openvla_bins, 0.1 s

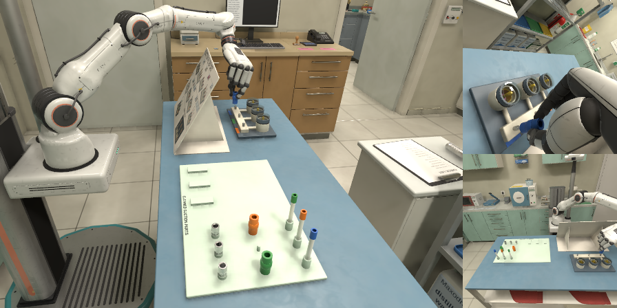R 18 -255 1265, -22 92 32, 65 38 -66, 5, tips 22 47 176, 22 84 178, 10 64 89, -14 60 80, -32 60 72. Base. Camera 541, 4 -85 -52

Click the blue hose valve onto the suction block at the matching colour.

129 129 129 128 128 128 0 128 128 128 128 128 128 128 128 128 128 128 128 128 128 128 128 128 128
